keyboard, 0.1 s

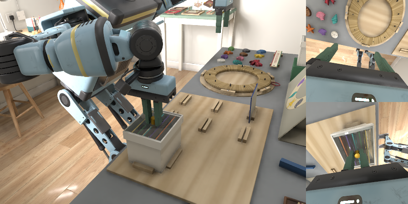R -15 351 551, 3 100 6, -88 0 48, 16. L 294 263 1147, 0 100 0, -48 0 -88, 110. Base. Camera 474, -2 48 88, 100 5 0

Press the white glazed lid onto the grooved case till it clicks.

R> z33
